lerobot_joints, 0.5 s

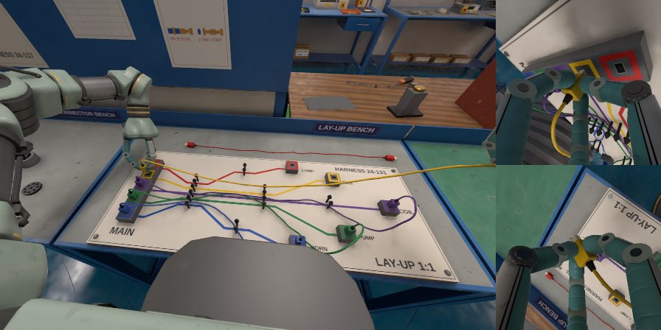R joints 151 57 -127 124 -129 148 81, 327 -399 1115, -7 -44 -89, -4 90 -44, 10, tips 0 -9 143, 15 6 145, -13 5 145. L joints 103 42 -125 68 -102 124 -24, 460 372 892, -54 -2 -84, 84 0 -54, 10, tips 0 10 143, 14 -4 145, -14 -5 145. Torso joints 309. Base. Camera 103 8 1341, 66 7 -75, 10 -99 0
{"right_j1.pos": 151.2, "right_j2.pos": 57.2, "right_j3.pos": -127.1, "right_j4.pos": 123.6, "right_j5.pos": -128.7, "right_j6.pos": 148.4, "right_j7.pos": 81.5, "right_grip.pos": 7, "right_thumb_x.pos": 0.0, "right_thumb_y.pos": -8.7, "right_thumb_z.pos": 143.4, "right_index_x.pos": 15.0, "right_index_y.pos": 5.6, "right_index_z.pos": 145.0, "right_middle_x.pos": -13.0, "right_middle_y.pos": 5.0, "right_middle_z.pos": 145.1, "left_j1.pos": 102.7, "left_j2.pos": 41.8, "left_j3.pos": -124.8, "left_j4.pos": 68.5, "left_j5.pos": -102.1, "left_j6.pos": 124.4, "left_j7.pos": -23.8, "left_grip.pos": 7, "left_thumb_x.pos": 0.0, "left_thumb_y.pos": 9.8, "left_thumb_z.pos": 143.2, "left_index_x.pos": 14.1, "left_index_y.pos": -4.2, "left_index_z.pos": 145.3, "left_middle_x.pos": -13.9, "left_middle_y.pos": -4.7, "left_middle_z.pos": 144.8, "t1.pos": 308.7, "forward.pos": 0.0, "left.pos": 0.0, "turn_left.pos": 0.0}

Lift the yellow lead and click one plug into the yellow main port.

{"right_j1.pos": 149.3, "right_j2.pos": 56.2, "right_j3.pos": -124.5, "right_j4.pos": 123.6, "right_j5.pos": -127.1, "right_j6.pos": 148.3, "right_j7.pos": 83.5, "right_grip.pos": 0, "right_thumb_x.pos": 0.0, "right_thumb_y.pos": -5.7, "right_thumb_z.pos": 141.4, "right_index_x.pos": -9.0, "right_index_y.pos": -0.4, "right_index_z.pos": 131.0, "right_middle_x.pos": 12.0, "right_middle_y.pos": -1.0, "right_middle_z.pos": 130.1, "left_j1.pos": 100.9, "left_j2.pos": 42.0, "left_j3.pos": -124.1, "left_j4.pos": 68.6, "left_j5.pos": -101.9, "left_j6.pos": 122.7, "left_j7.pos": -22.6, "left_grip.pos": 0, "left_thumb_x.pos": 0.0, "left_thumb_y.pos": 6.5, "left_thumb_z.pos": 141.6, "left_index_x.pos": -9.9, "left_index_y.pos": 0.7, "left_index_z.pos": 131.3, "left_middle_x.pos": 10.1, "left_middle_y.pos": 0.3, "left_middle_z.pos": 130.8, "t1.pos": 308.6, "forward.pos": 0.0, "left.pos": 0.0, "turn_left.pos": 0.0}
